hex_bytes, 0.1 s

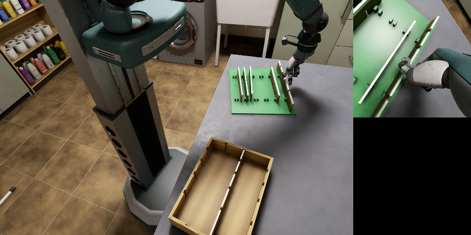R 408 606 709, -15 80 -58, 23 60 77, 0, tips 52 71 99, 21 54 126, 5 40 64. Base. Camera 671, -8 73 68, 99 11 0

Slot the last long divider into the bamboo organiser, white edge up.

81C826836800800800FFF800800800800800800800800800800800800
